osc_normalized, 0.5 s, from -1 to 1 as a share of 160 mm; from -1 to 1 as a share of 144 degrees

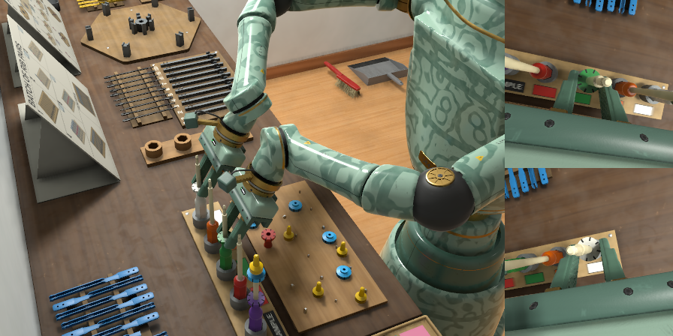R 626 -118 883, 50 0 -86, 0 -100 0, 29. L 624 32 883, 50 0 -87, 1 -100 0, 29. Base. Camera 864 734 1706, -29 -69 -66, -92 38 0

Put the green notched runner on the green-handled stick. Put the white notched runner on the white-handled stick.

[0.004, -0.001, -0.004, 0.000, 0.000, 0.000, 0.21, 0.003, 0.000, 0.000, 0.000, 0.000, 0.000, 0.30, 0.000, 0.000, 0.000]
